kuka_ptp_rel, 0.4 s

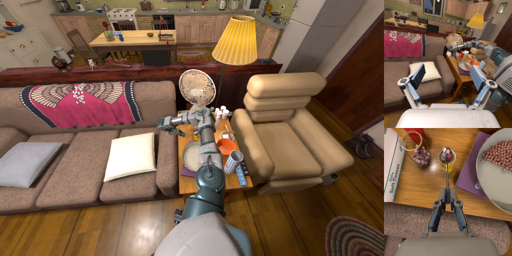R joints 83 77 -106 83 -106 98 156, 313 -638 97, -52 -34 -78, -55 83 0, 8. L joints 57 43 -8 100 -53 78 -26, 476 193 531, 6 -100 -7, -98 -7 17, 96. Torso joints 296. Base. Head -72 50. Camera 63 -75 915, 19 -61 -77, -95 -31 0

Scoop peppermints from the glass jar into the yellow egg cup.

R: PTP_REL {A1 1.81, A2 9.68, A3 4.29, A4 4.63, A5 5.21, A6 -8.50, A7 -3.84}
R: GRIP(0.0)
L: PTP_REL {A1 0.01, A2 -0.02, A3 -0.01, A4 -0.07, A5 0.00, A6 0.03, A7 -0.04}
